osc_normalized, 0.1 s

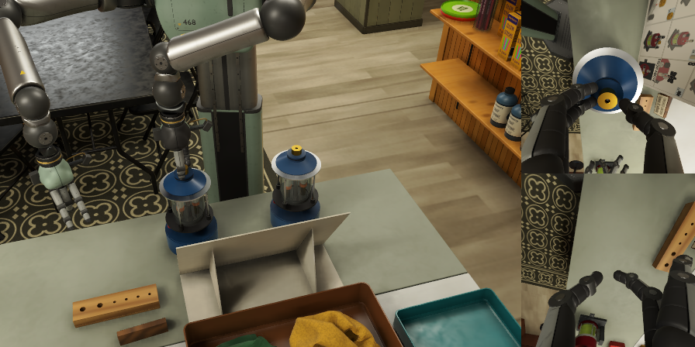R 532 -353 203, 0 0 -100, 75 66 0, 15, tips 0 -17 145, 23 96 135, 0 16 147, -23 103 129. L 451 -53 276, 1 0 -100, 95 32 0, 32, tips 0 26 145, 23 -24 147, 0 -24 146, -23 -98 133. Base. Camera 1528 268 1146, -77 -8 -63, -8 100 -2

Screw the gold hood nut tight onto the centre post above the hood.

[0.000, 0.000, 0.000, 0.000, 0.000, 0.000, 0.76, 0.000, 0.000, 0.000, 0.000, 0.000, 0.000, 0.000, 0.000, 0.000, 0.000, 0.000, 0.000, 0.008, 0.010, 0.000, -0.012, -0.003, 0.351, 0.50, 0.000, 0.000, 0.000, 0.000, 0.000, 0.000, 0.000, 0.000, 0.000, 0.000, -0.008, -0.013, 0.000, 0.000, 0.000]
